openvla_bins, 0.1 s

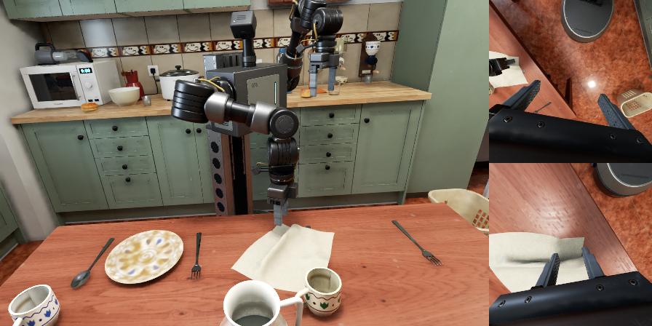R 109 159 821, 5 91 40, 41 -39 82, 43. L 267 -251 944, 5 91 41, 68 -33 65, 110. Camera 535, -5 -91 -41

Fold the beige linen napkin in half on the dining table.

126 132 130 128 140 132 42 128 128 128 128 128 128 255
